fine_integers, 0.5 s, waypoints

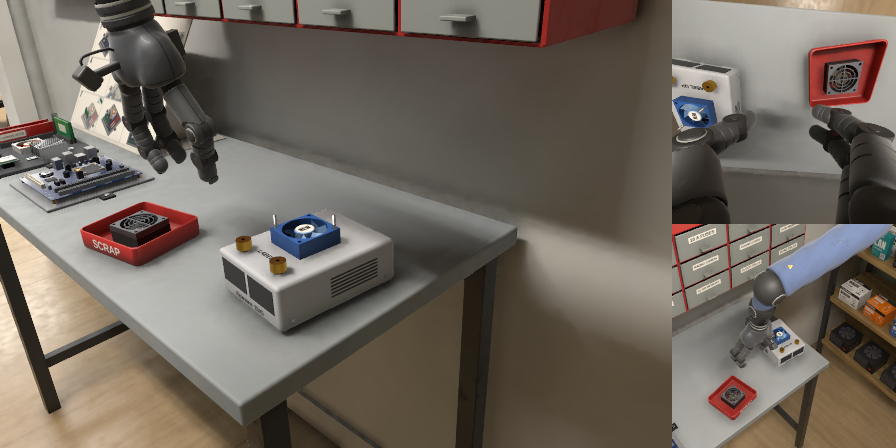R 671 -384 903, 18 -10 -98, 39 92 -2, 72, tips 0 -48 176, 15 46 178, -15 47 178. Base. Camera 96 -845 1140, 83 36 -43, 38 -92 -5
67127,-38365,90322,5805,28819,-869,7185,0,-4795,17632,1517,4614,17802,-1517,4665,17805,0,0,0

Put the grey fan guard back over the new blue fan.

68531,-27650,87960,3404,31064,64,7178,0,-4799,17627,1517,4624,17795,-1517,4701,17798,1,2,4
